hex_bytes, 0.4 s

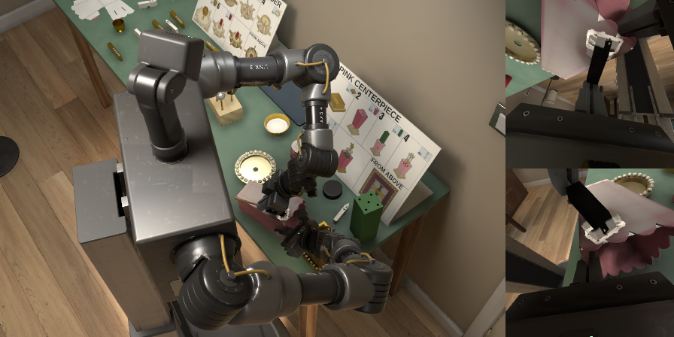R -10 1519 825, -62 56 54, 65 0 76, 2. L -58 1430 861, -53 84 9, -18 -1 -98, 3. Base. Camera 1565, -5 82 57, 100 6 0

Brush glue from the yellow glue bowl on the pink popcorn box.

800800800800800800FF186A8407B77FB818801FEF800800800
